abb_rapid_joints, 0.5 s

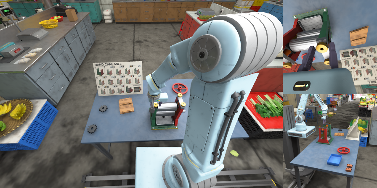R joints -15 14 5 132 -13 38 9, 388 116 248, 1 0 -100, -6 100 -1, 40. Torso joints 595. Base. Head 0 49. Camera 18 185 779, 65 0 -76, 0 -100 0
MoveAbsJ [-15.4,14.4,5.0,132.4,-12.8,38.4,9.2], vmax, fine, tool0;
g_MoveTo 40.2;
Set_torso [594.8];
Set_base [0.0,0.0,0.0];
Set_head [-0.1,49.3];

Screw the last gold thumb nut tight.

MoveAbsJ [-14.7,14.3,4.8,132.4,-12.8,38.5,8.3], vmax, fine, tool0;
g_MoveTo 18.2;
Set_base [-0.1,-0.1,0.0];
